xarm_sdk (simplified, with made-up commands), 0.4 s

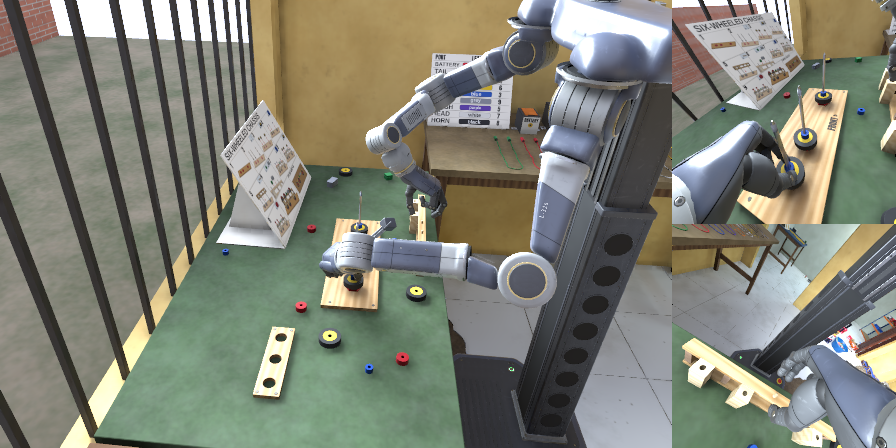R 296 -116 95, -3 0 -100, -100 4 3, 42, tips 15 18 124, 24 75 125, 6 75 125, -10 40 66, -22 39 60. L 468 122 51, -26 -33 -91, -71 71 -6, 5, tips 16 -32 125, 16 -58 126, 7 -44 68, -10 -42 60, -22 -40 54. Base. Camera 424 1051 776, 8 -84 -53, -99 -10 1
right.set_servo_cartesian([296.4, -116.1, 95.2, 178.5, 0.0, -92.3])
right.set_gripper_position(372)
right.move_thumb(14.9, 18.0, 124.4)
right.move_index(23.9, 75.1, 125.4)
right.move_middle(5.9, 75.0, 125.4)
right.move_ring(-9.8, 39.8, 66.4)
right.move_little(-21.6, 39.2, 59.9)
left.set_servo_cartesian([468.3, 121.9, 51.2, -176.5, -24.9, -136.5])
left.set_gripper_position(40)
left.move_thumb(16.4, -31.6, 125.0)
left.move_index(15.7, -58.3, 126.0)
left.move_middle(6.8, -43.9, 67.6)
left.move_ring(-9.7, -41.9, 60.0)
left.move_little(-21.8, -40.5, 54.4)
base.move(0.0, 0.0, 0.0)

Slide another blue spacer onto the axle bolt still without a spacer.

right.set_servo_cartesian([296.3, -116.0, 100.7, 178.6, 0.0, -92.3])
right.set_gripper_position(374)
right.move_thumb(15.0, 17.6, 124.4)
right.move_index(24.0, 75.1, 125.4)
right.move_middle(5.9, 74.6, 125.4)
right.move_ring(-9.7, 39.8, 66.0)
right.move_little(-20.7, 39.1, 59.6)
left.set_servo_cartesian([468.8, 122.3, 54.5, -176.5, -24.9, -136.5])
left.set_gripper_position(74)
left.move_thumb(16.4, -28.6, 124.7)
left.move_index(15.7, -61.5, 126.0)
left.move_middle(6.8, -43.8, 67.7)
left.move_ring(-9.9, -41.2, 59.7)
left.move_little(-21.6, -40.4, 54.4)
base.move(-0.1, -0.1, 0.0)
